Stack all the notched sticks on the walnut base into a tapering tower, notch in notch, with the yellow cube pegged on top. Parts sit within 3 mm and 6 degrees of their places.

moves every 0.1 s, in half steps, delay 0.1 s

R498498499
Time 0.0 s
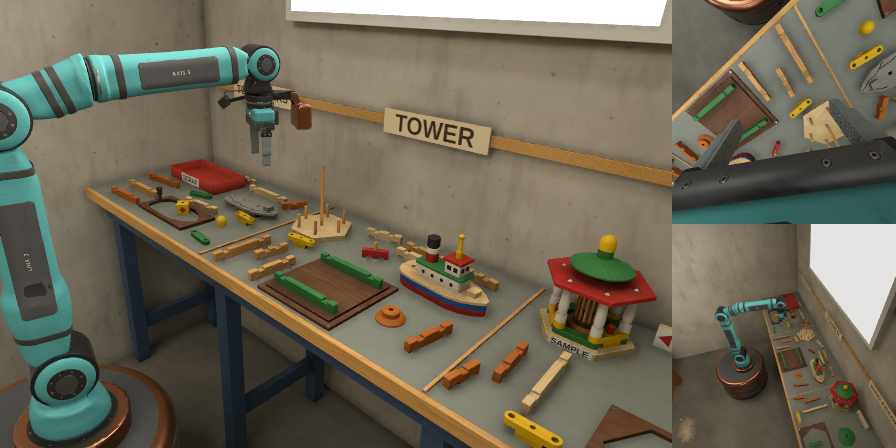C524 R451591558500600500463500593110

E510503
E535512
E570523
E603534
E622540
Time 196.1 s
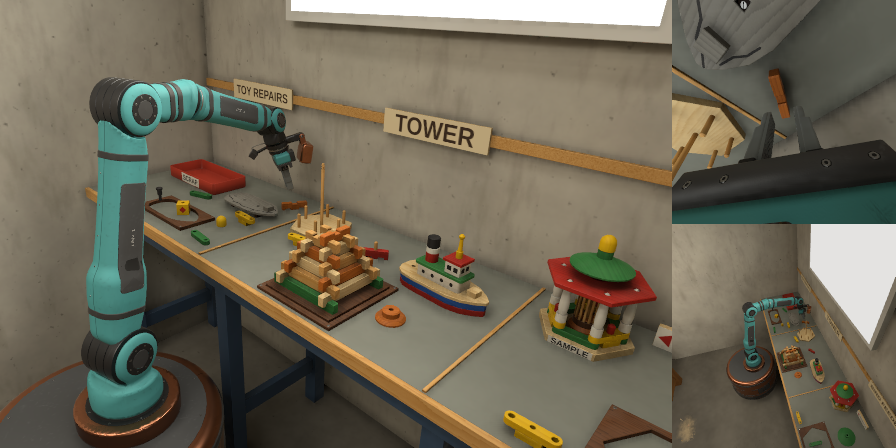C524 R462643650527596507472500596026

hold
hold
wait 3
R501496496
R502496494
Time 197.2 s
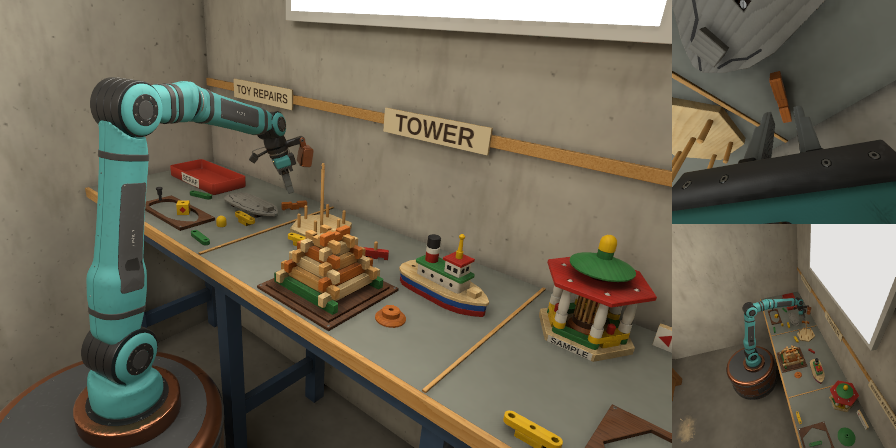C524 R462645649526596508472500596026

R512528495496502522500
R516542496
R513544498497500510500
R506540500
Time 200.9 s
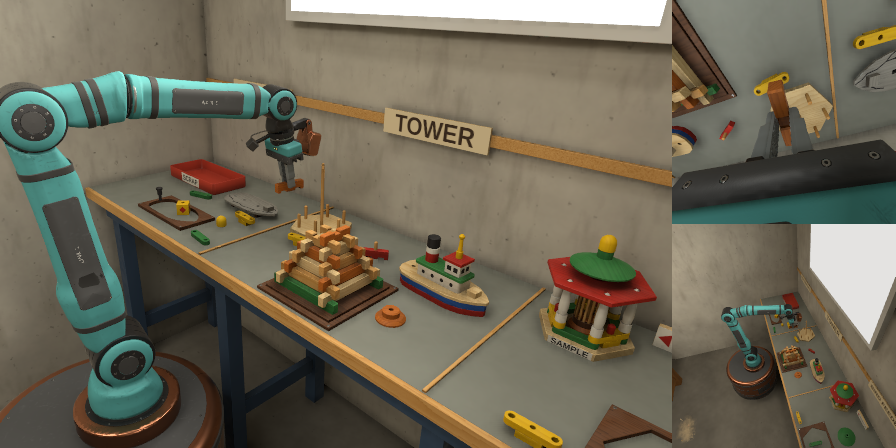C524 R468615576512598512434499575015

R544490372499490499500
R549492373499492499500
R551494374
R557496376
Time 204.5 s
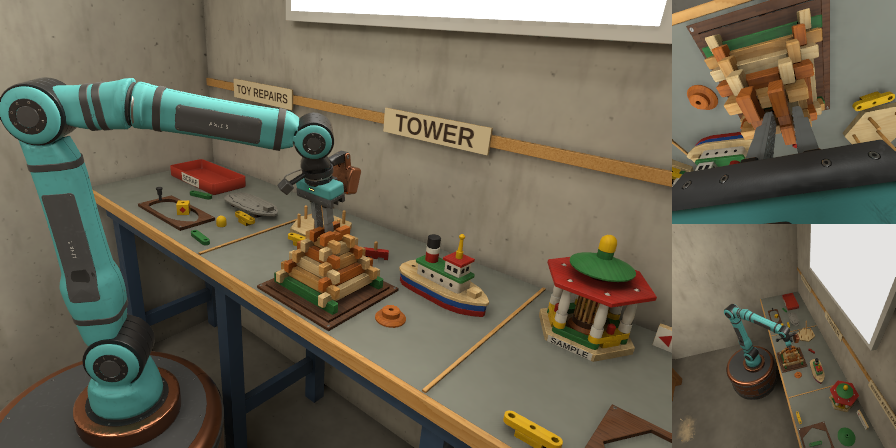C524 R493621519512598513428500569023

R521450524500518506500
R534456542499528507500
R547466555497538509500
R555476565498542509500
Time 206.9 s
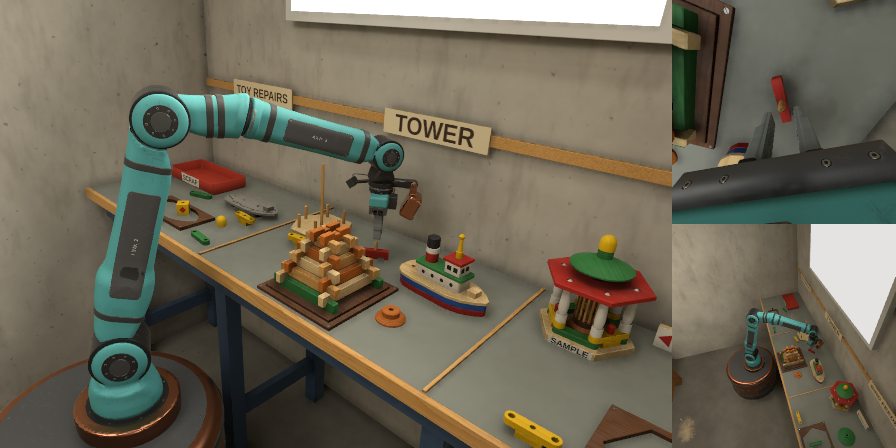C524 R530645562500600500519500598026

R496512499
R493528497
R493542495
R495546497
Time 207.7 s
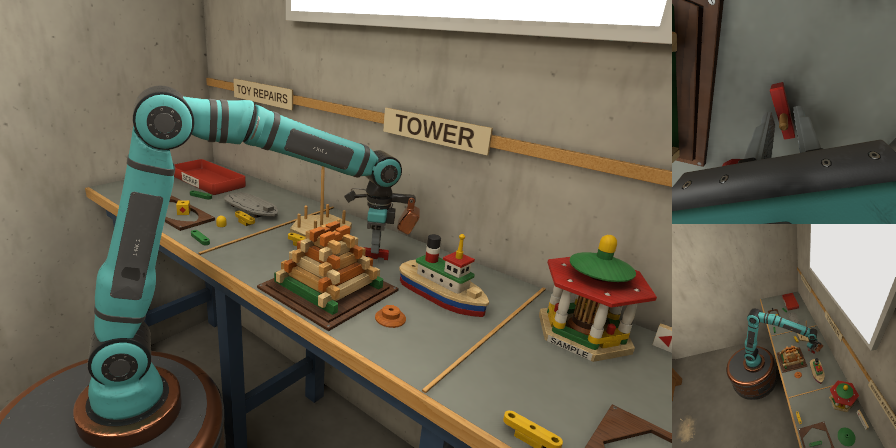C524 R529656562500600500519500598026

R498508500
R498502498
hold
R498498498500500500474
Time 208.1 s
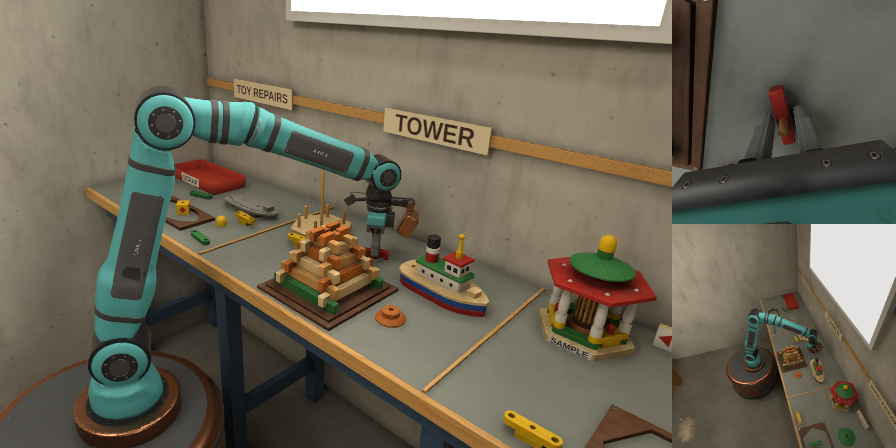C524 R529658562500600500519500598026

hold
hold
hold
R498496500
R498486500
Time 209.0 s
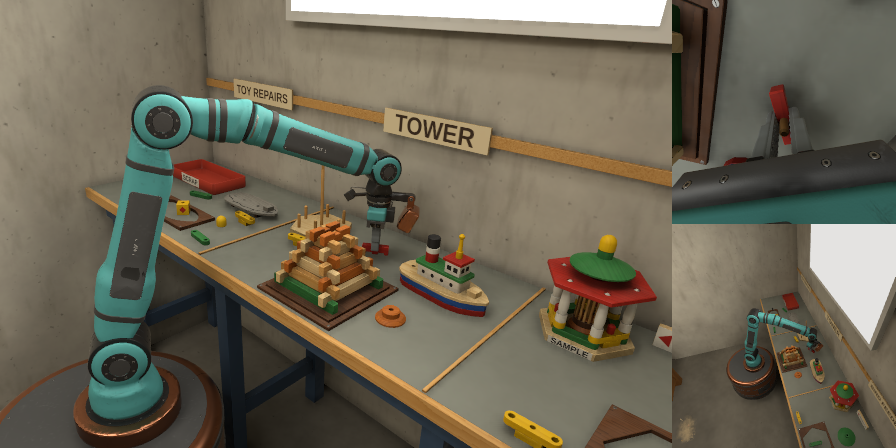C524 R529654561500600500519500598015

R466392454500518500500
R458388442500522500500
R453392436500524500500
R448398430498526501500
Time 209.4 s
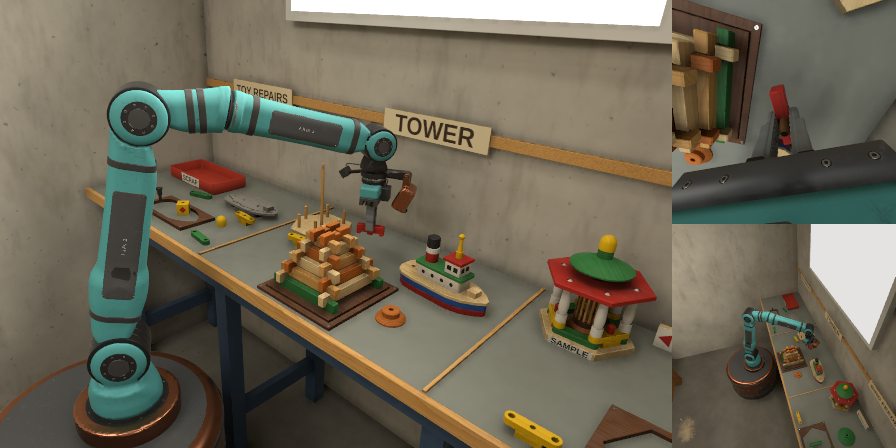C524 R524636554500600500528500596015

R446402425498528501500
R442408421498528501500
R440416417500530500500
R434432410500532500500
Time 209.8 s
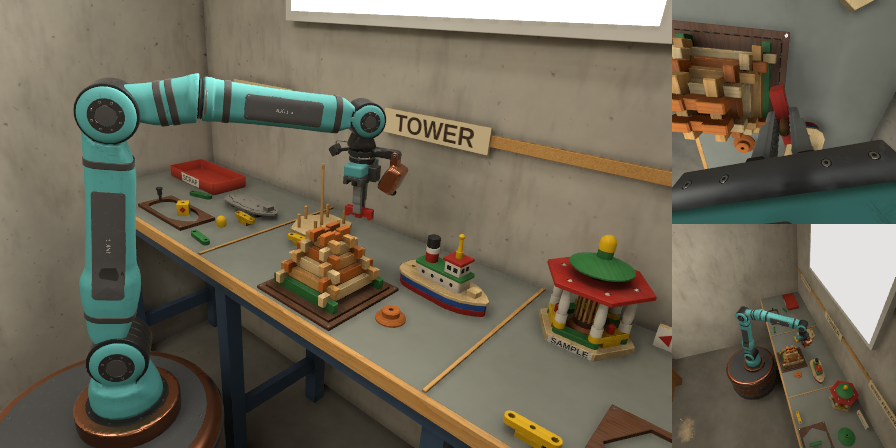C524 R513617539500600500546500589015

R432452407500534500500
R433476410498534501500
R440496420498530501500
R456510440498522501500
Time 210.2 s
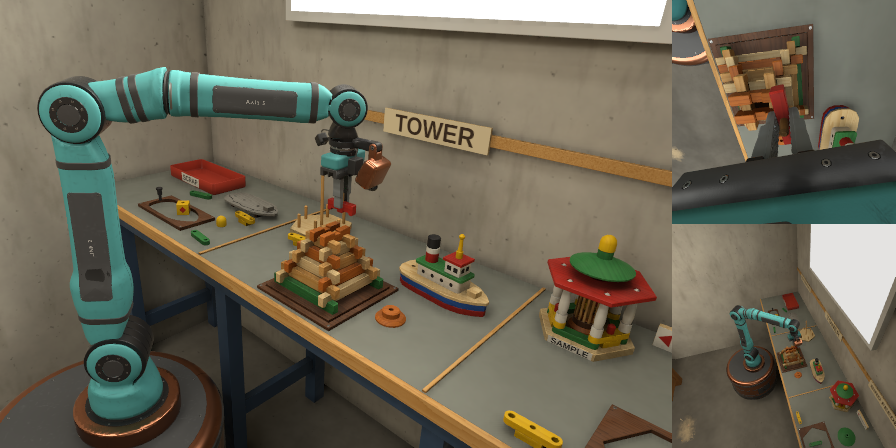C524 R503609525500600501561499579015

R470514462497514500500
R485510481
hold
hold
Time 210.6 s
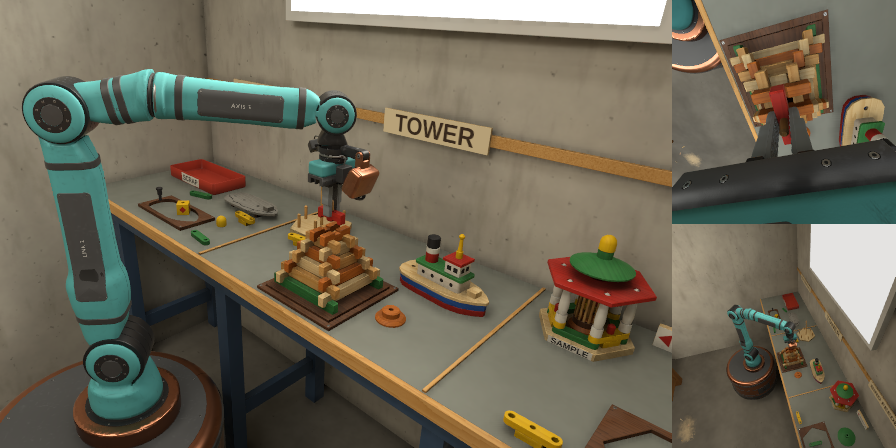C524 R497611517500600500569500572015

hold
R496510501
R496522501503500500500
R496530501
R499528501
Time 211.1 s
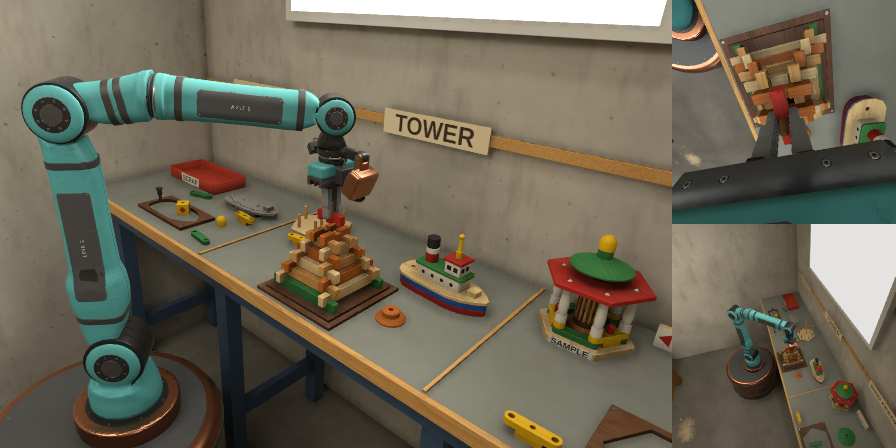C524 R497613517500600500569500572015

R499524501
R499518501
R497512500
R497508500499500499511
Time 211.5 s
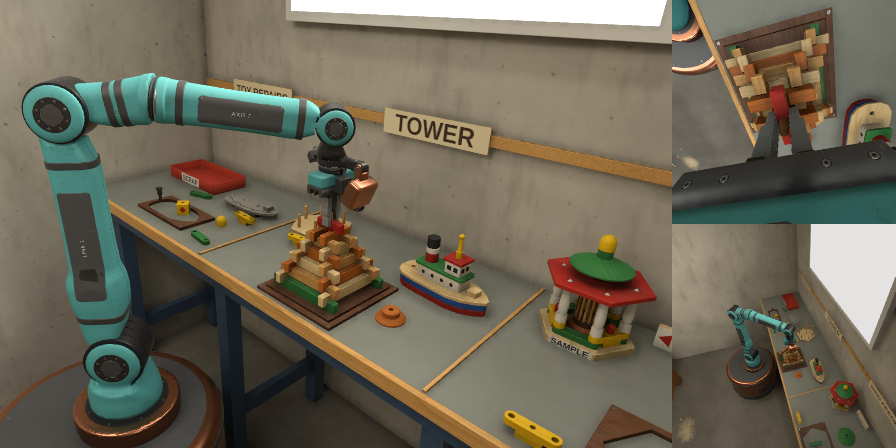C524 R497618517500600501569500572015

hold
hold
hold
hold
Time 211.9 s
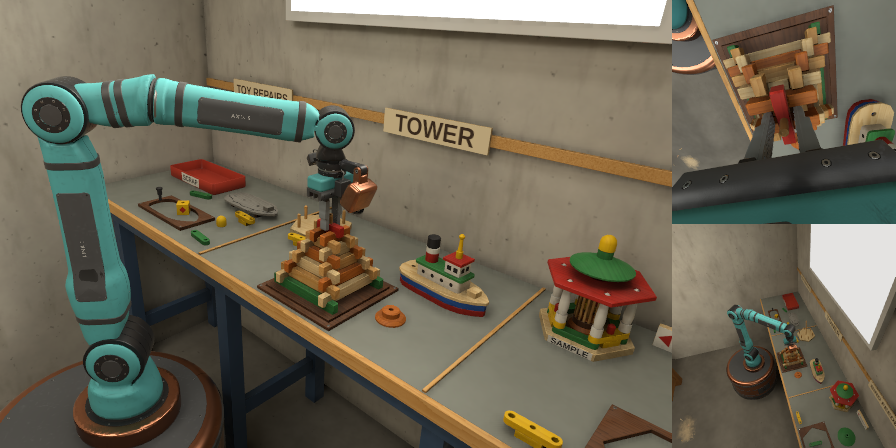C524 R497619517500600500569500572026

R497486500
R496472501
R489448508500498500500
R478432518500496500524
R458422537500492500500
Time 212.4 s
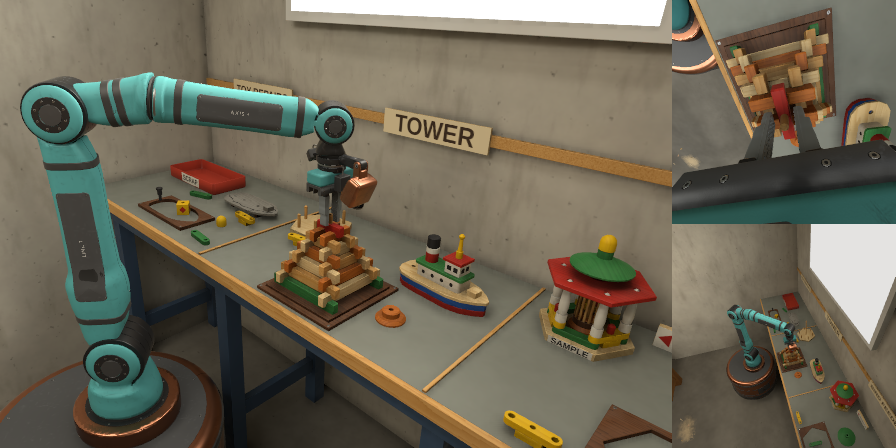C524 R496615517500600500569500572026

R439426555500488500500
R421438573500484500500
R413454583501482501500
R409470587501480502500
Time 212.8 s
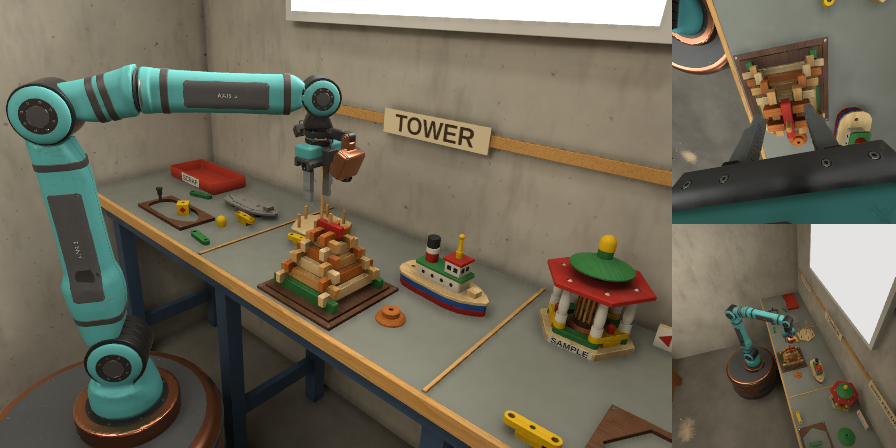C524 R487603526500600500564500577050

R404478589501480502500
R403484590502480499500
R402488590502480499500
R403494590501480502500
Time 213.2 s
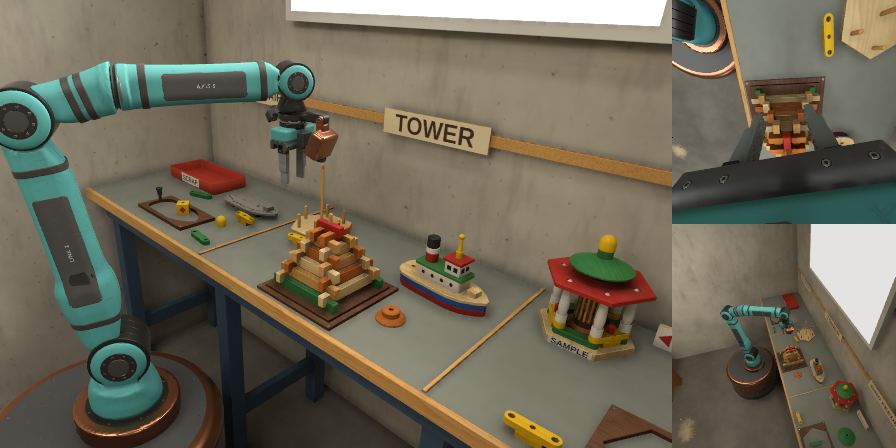C524 R471598541500600500555500584050

R405496591501480502500
R405496591501480502500
R404498592503480501500
R402500590503480501500
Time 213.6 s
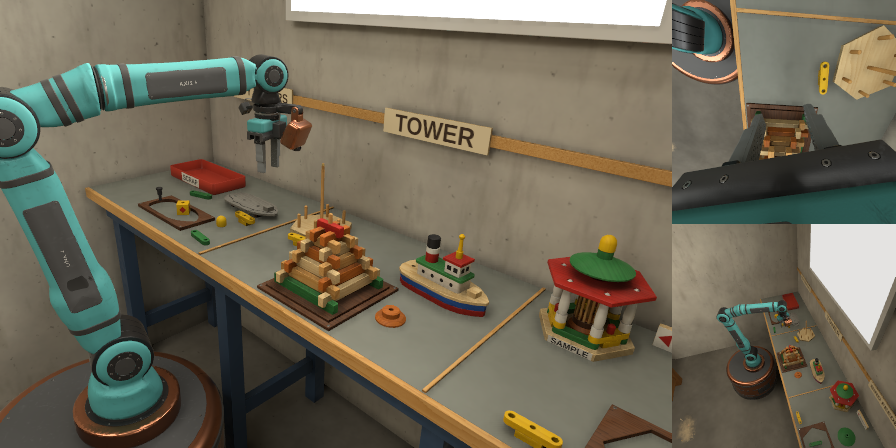C524 R454597557501600500544500590050

R402500590503480501500
R403502590501480502500
R403502593501480502500
R403506593501480502500
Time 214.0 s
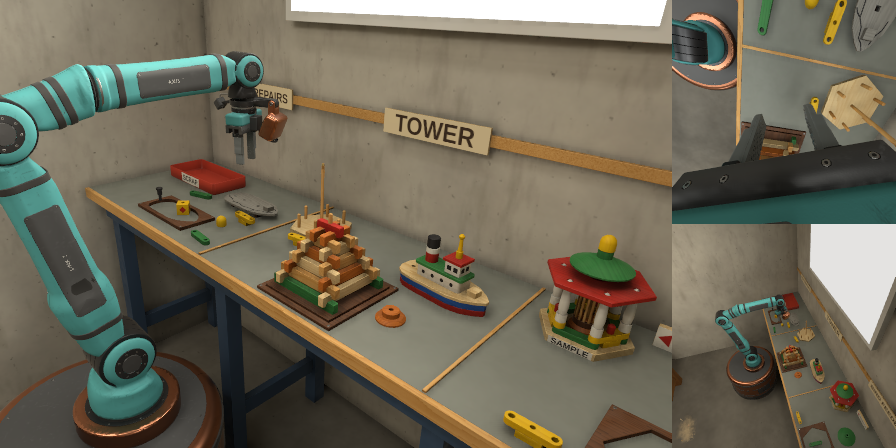C524 R437597573501600500533500595050

R403506593503480501500
R403508591502480501500
R403508592502480501500
R403512590500480502500
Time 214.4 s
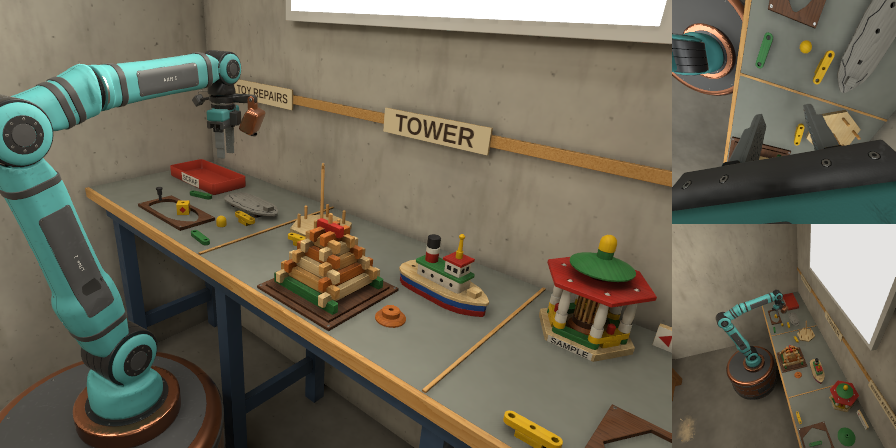C524 R420598590501600500521500598050

R404514590500480502500
R404518591500480502500
R404522592502480500500
R405528588502482500500
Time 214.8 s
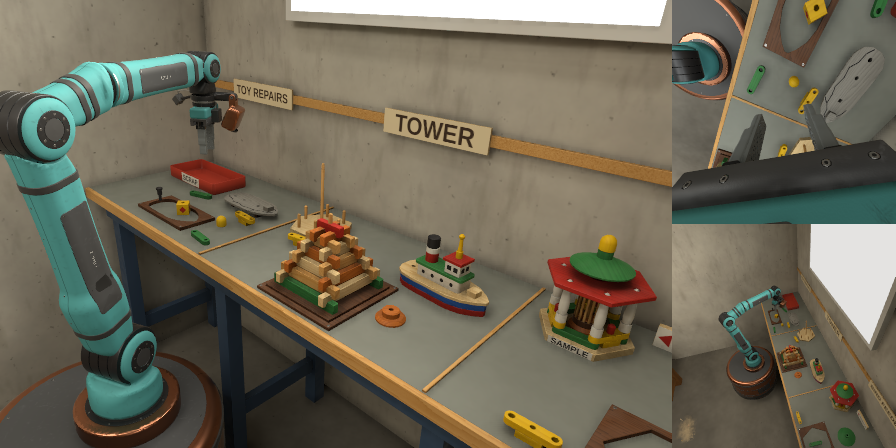C524 R406600604500600500510500600050

R406536587502482502500
R412550582502482502500
R418564580502482502500
R430584568500486502500
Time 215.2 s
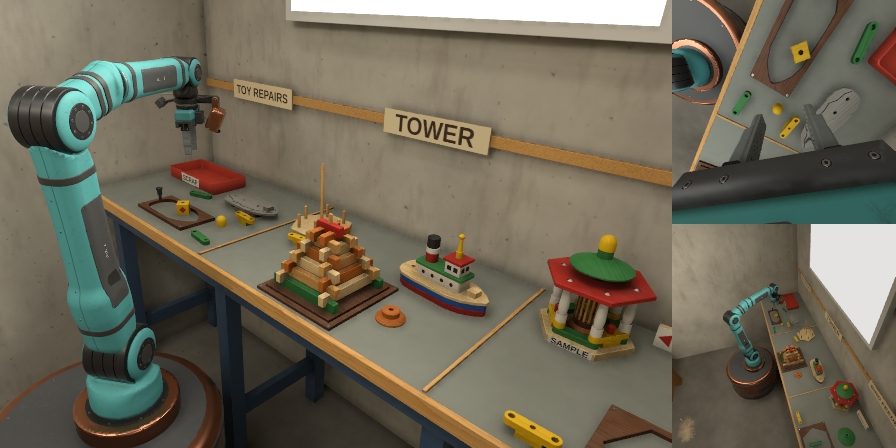C524 R387606621501600500497500600050

R443598555500488502500
R461614535
R476618520502496500500
R489612507502498500500
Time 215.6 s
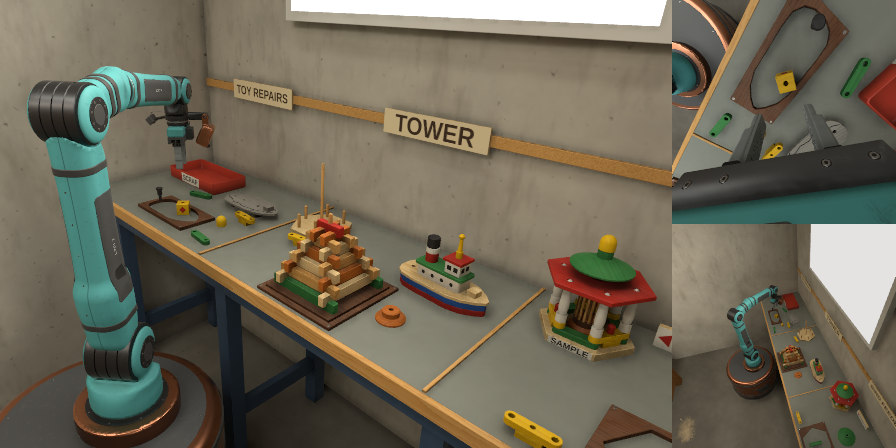C524 R377623632500600500489500599050

R496598502
R498572498
R498548498
R498522498
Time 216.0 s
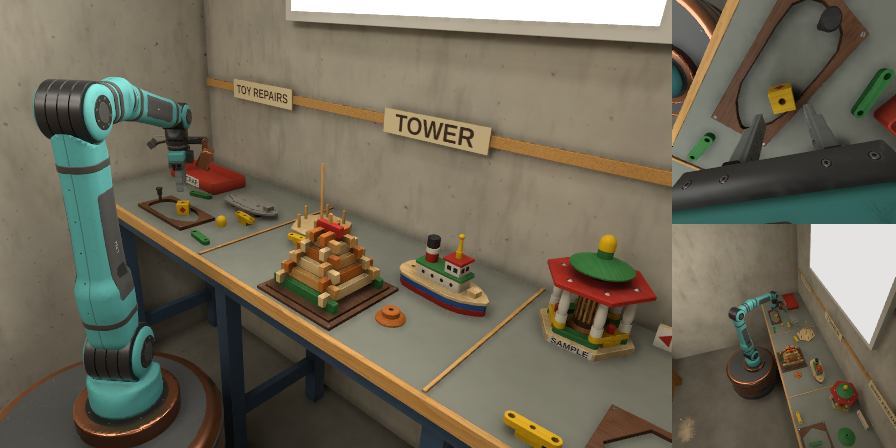C524 R375642633500600500488500599050

hold
R500500498
hold
hold
hold
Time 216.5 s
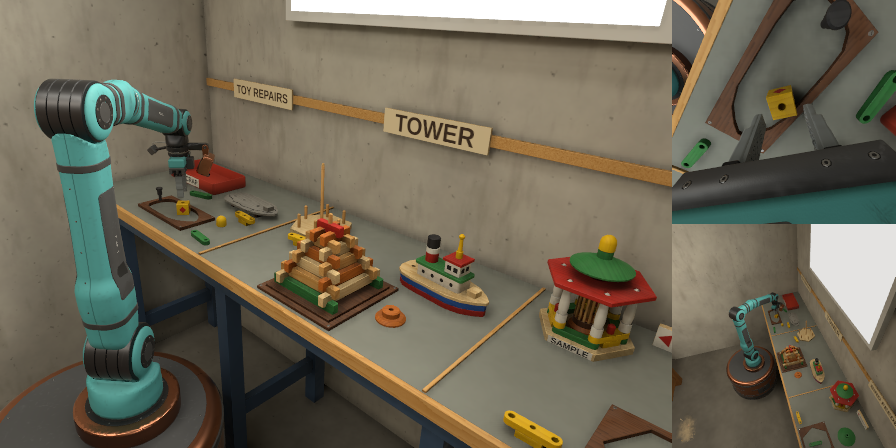C524 R375645633500600500488500599050

R498496498
R498496496
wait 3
R500514496500498500500
R501530494500496500500
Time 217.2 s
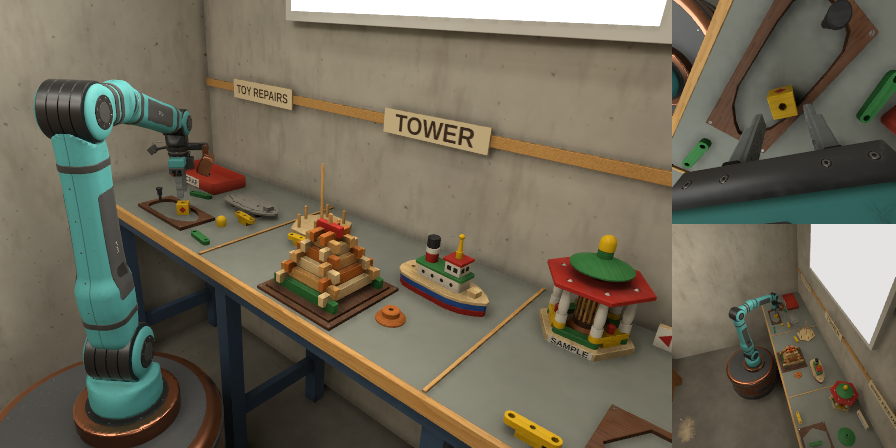C524 R375645633500600500488500599050

R499546494
R499548496
R498542498
R500534498
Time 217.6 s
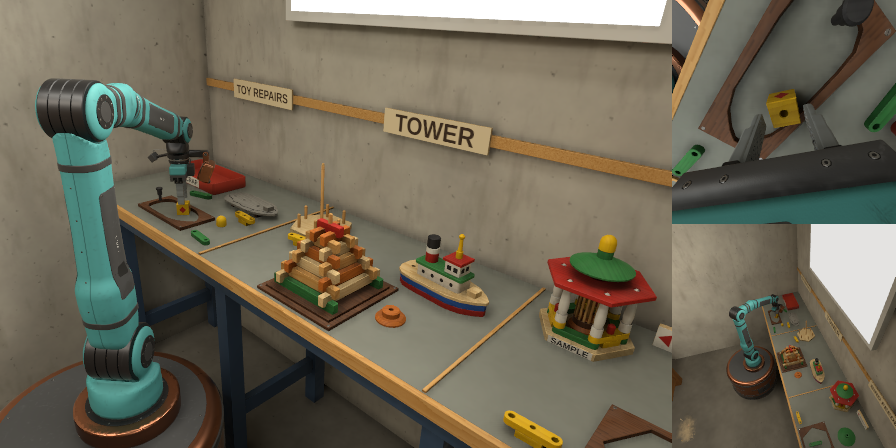C524 R375652632500600500486500599050

R498526498
R498518498
R498510498
hold
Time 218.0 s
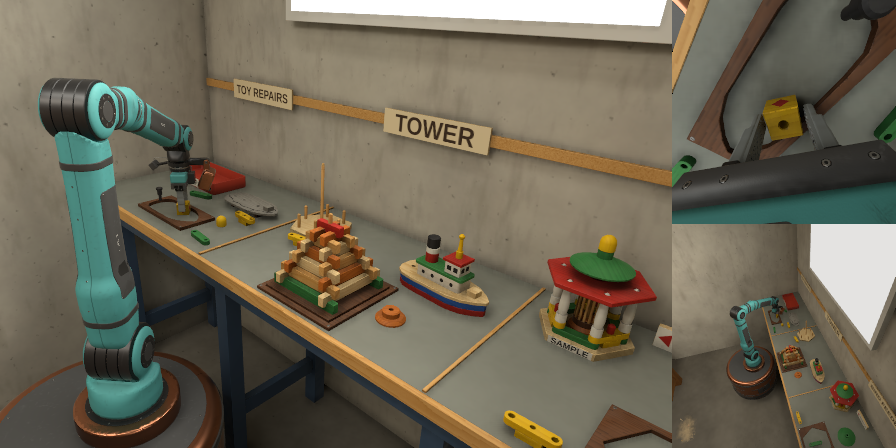C524 R375657632500600500486500599050

hold
R500498498500500500460
R500498498500500500460
R498498498500500500463
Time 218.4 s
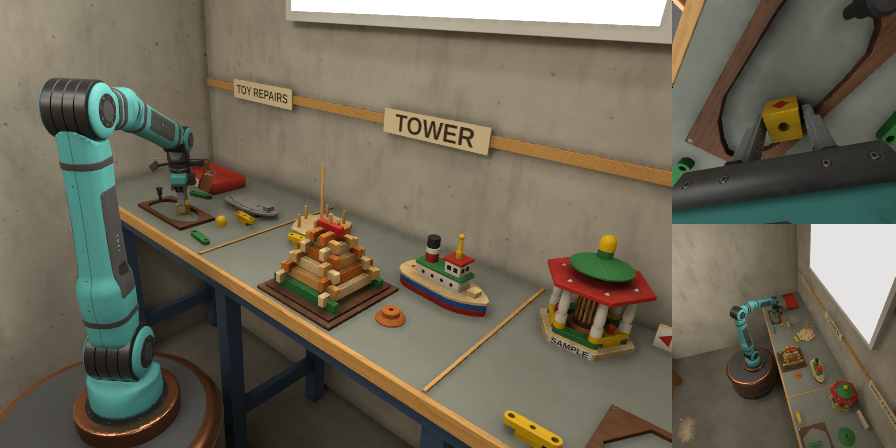C524 R375658632500600500486500599037

hold
R498496498
R500486498
R503472496
R507446491
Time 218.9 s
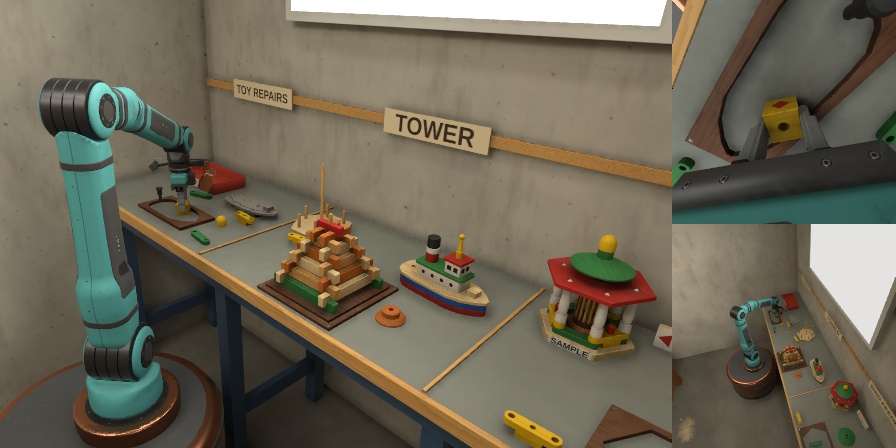C524 R375658632500600500486500599037

R515424482
R531406466
R547402450
R565410436
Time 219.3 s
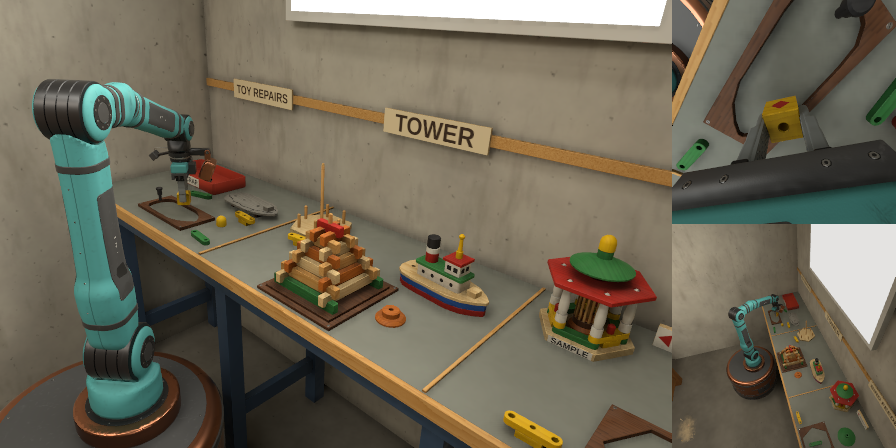C524 R378646630500600500486500599037

R575422425
R582436418
R586444415
R589452413
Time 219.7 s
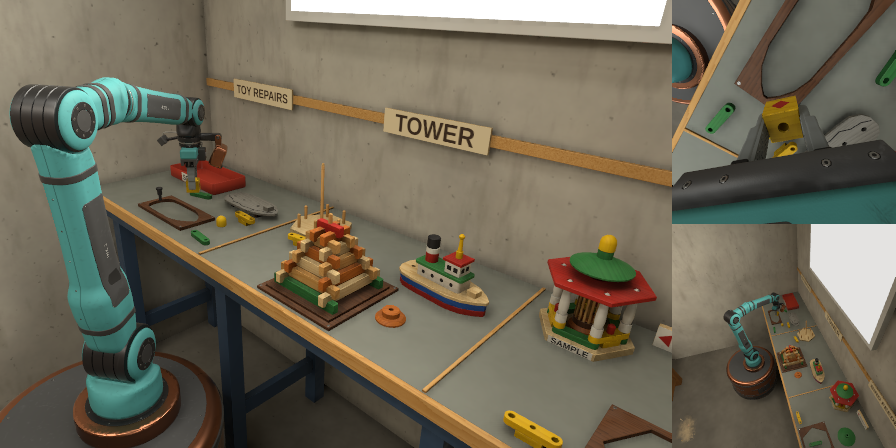C524 R390632618499600501486499599037

R591456412498498498500
R591462410498496498500
R591464410498494498500
R592468408500492498500
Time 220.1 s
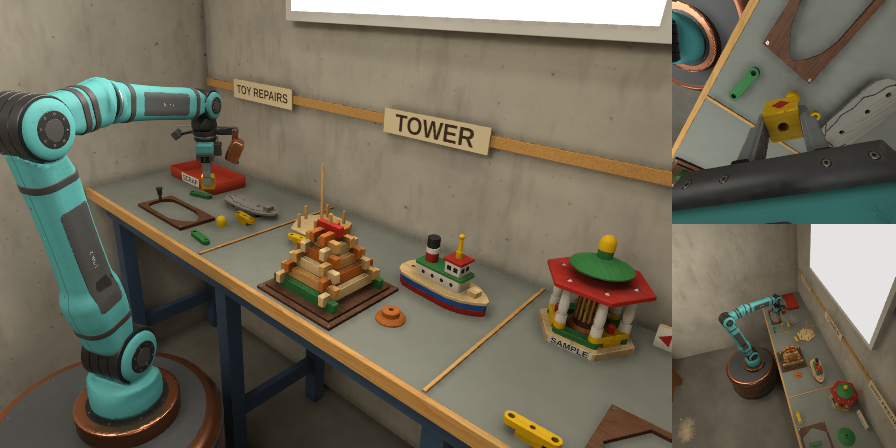C524 R404625605499600500486499599037

R593468409500490498500
R595470408498488498500
R594470410498488500500
R594472409498486500500
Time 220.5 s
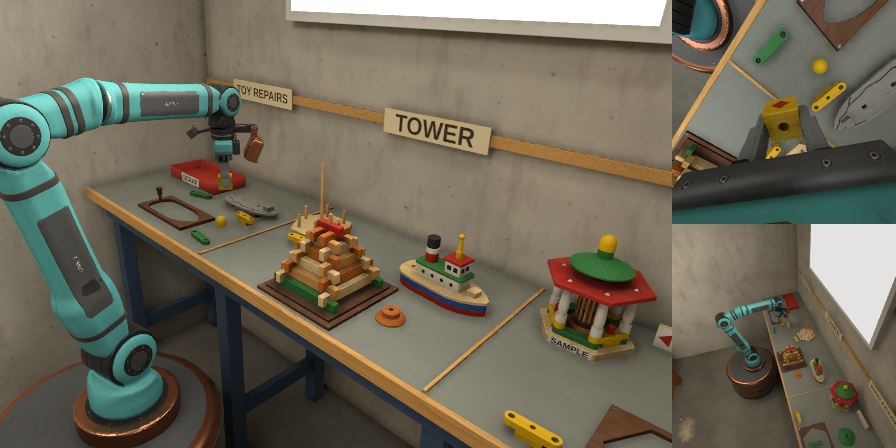C524 R421619589500600501481499598037

R594472410498484500500
R594472410499482498500
R593474409499482498500
R592474409499480498500
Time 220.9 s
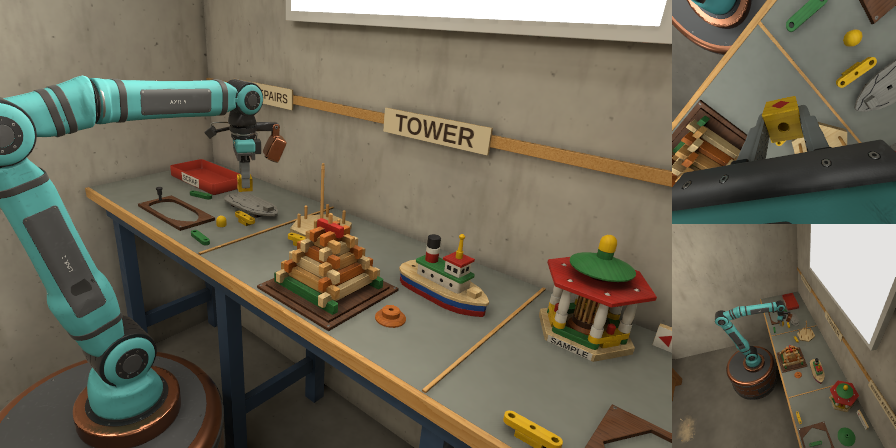C524 R440614571499600501471499596037

R594474409499480497500
R595474409498478499500
R595474409498478499500
R595476409498476499500
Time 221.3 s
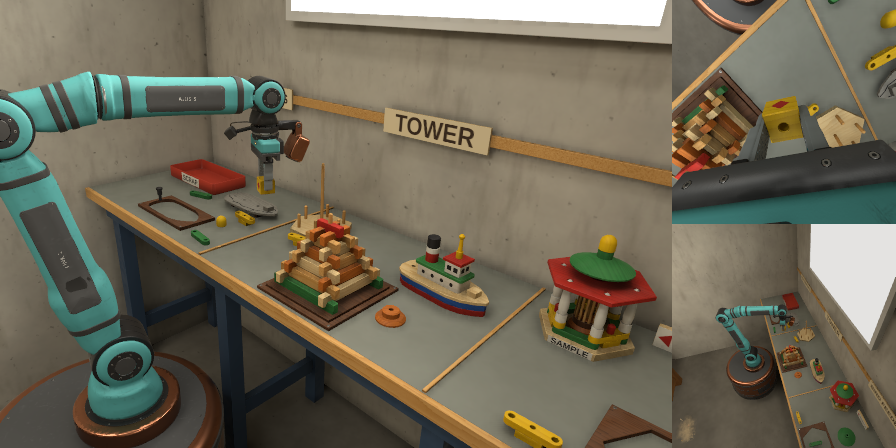C524 R456609555500600501460499591037

R595476408498476499500
R596476408498474499500
R595474407498474499500
R595478409498474499500
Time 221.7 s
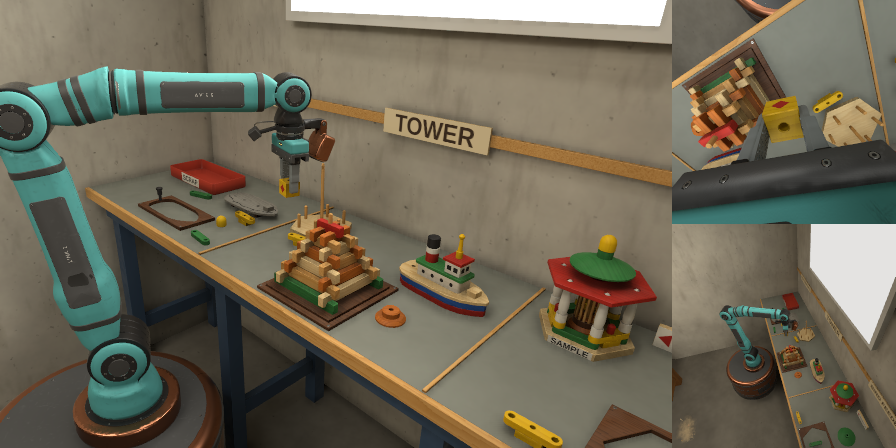C524 R473605539499600501447499585037

R593480411498474499500
R586488419498474499500
R574496428498478499500
R551506449498484499500
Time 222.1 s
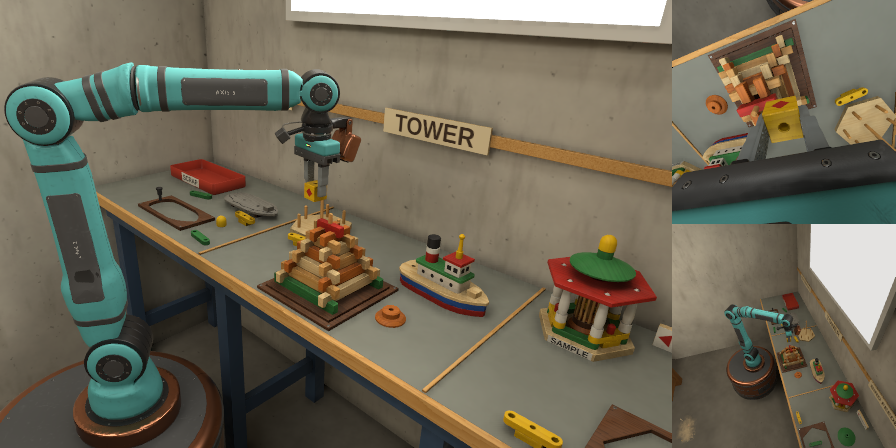C524 R489601523500600500434500575037

R530514468500490500500
R513510487
hold
R500500500
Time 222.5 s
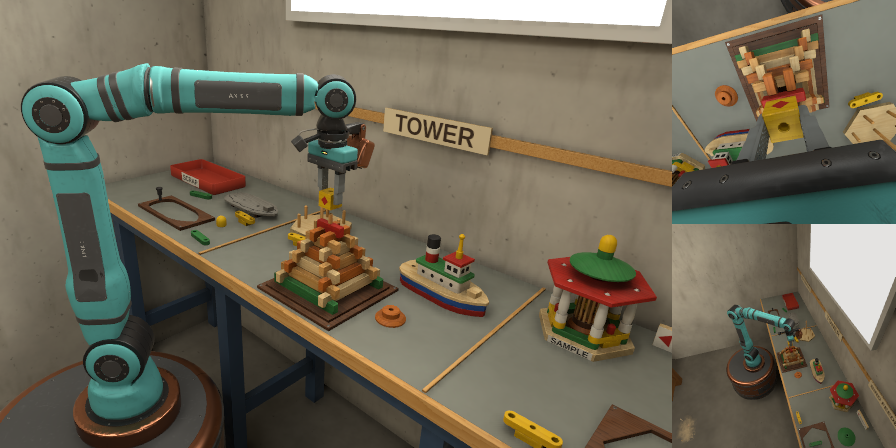C524 R496603516500600500428500570037

hold
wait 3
R497498503
hold
hold
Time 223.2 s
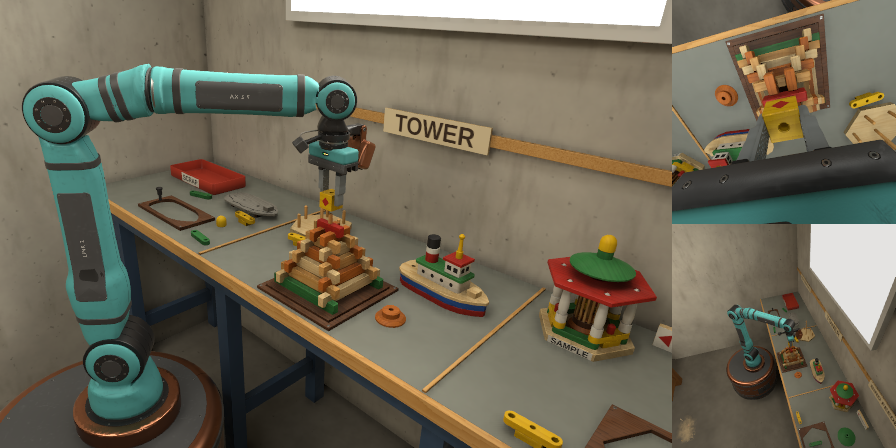C524 R497603516500600500428500570037

hold
R497504500499500499500
R497512500
R497518500
R497516500
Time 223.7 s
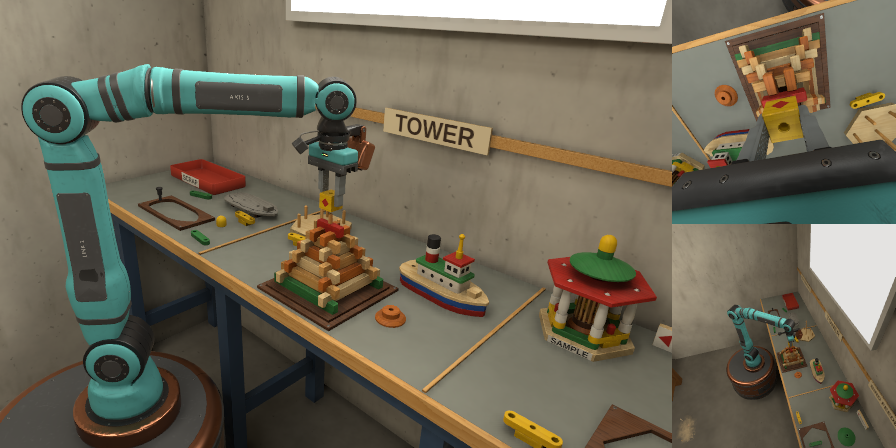C524 R497604517500600500428500570037

R497514500
R497512500
R499516501
R499520501
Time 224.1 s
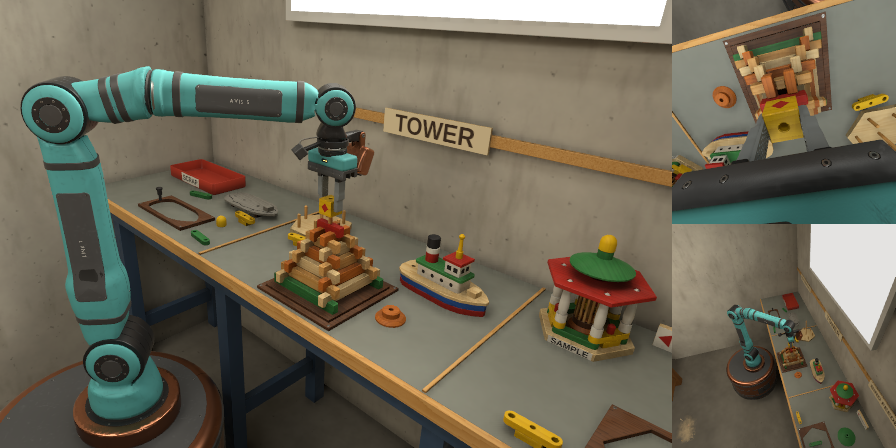C524 R496608517500600500428500570037

R499524501
R497524500
R499522499
R499518499
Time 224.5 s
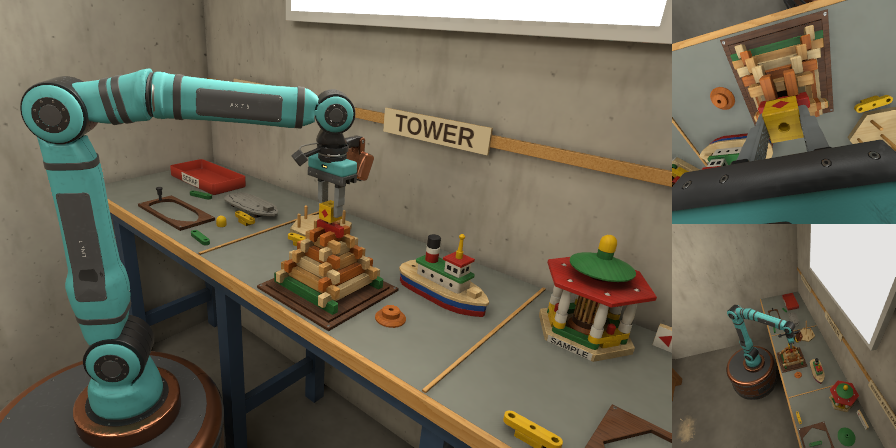C524 R497611517500600500428501570037

hold
hold
hold
R497502500
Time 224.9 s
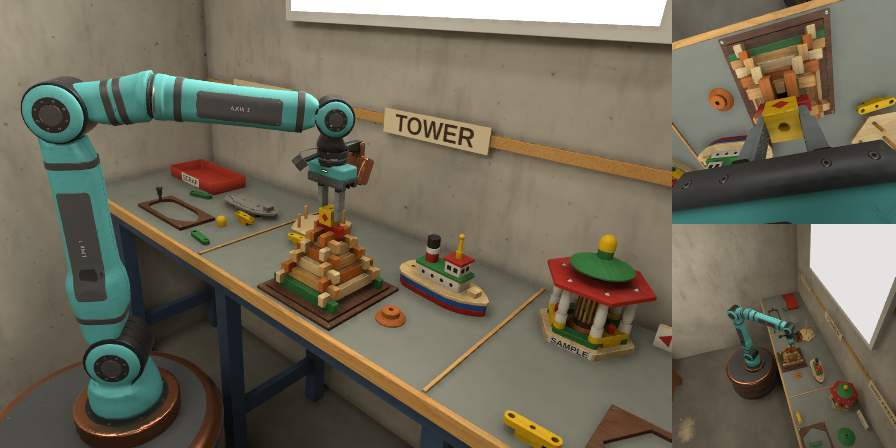C524 R497613517500600500428501570037

hold
R497502500500500500513
R497500500
R497496500
R497484500
R497472500
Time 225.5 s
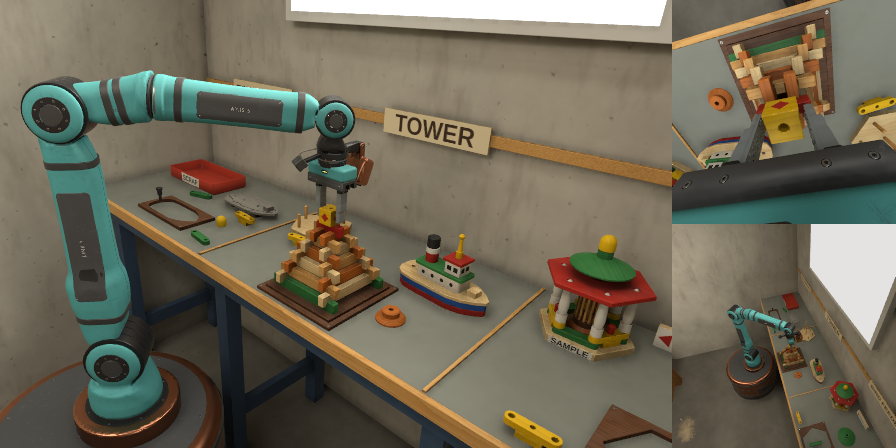C524 R497613517500600500428500570050

R497452500
R497434500
R497416500
R500412500
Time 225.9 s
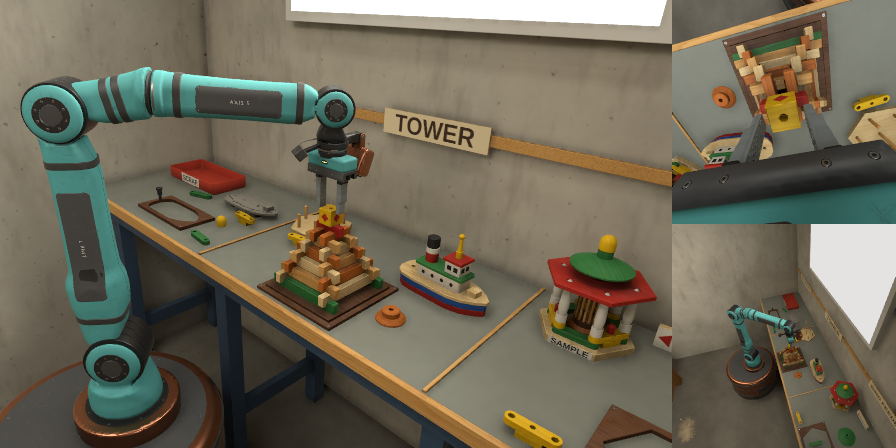C524 R497608517500600500428501570050

R500418500
R500432500
R497452500
R497470500
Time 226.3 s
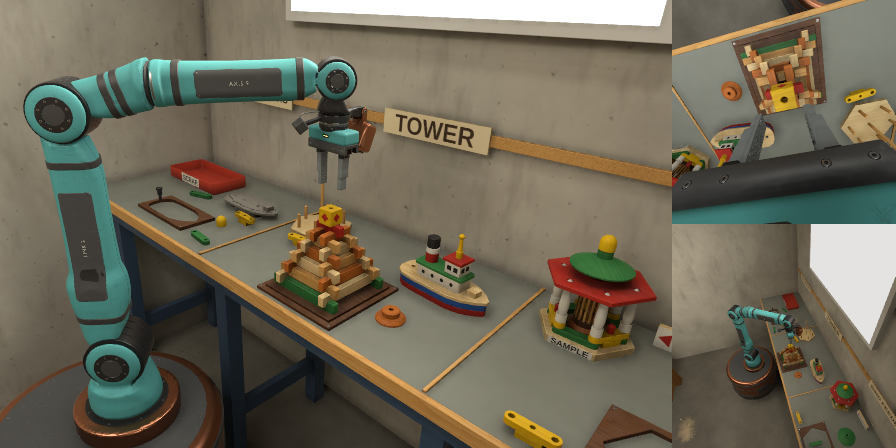C524 R497592517501600500428501570050

R497484500
hold
hold
hold
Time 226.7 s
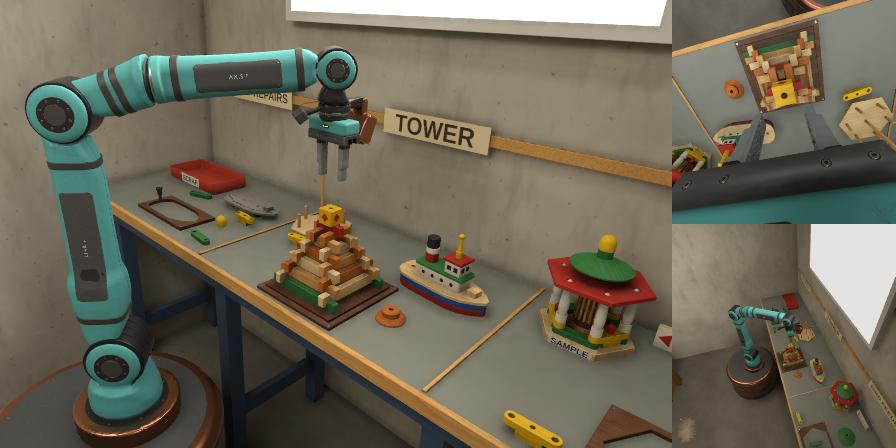C524 R497588517500600500428501570050

hold
hold
hold
hold
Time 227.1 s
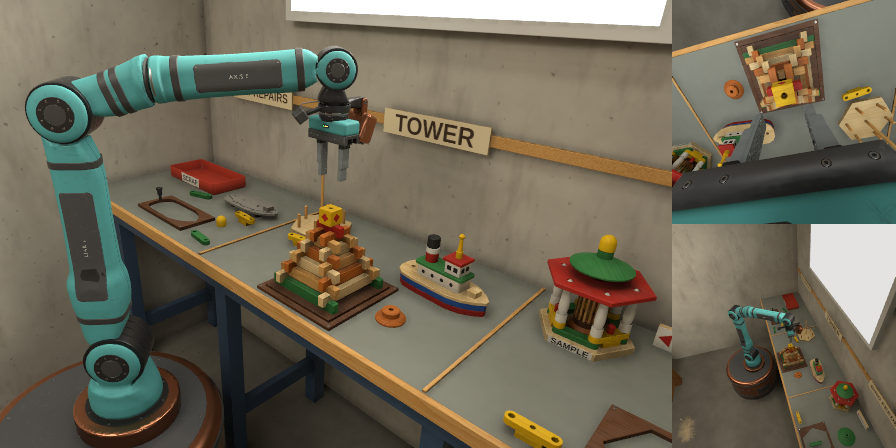C524 R497588517500600500428500570050

hold
hold
hold
hold
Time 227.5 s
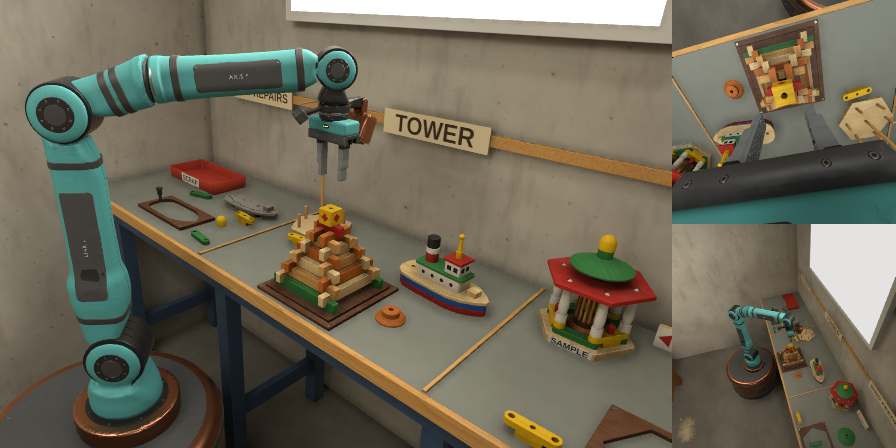C524 R497588517500600500428500570050

done
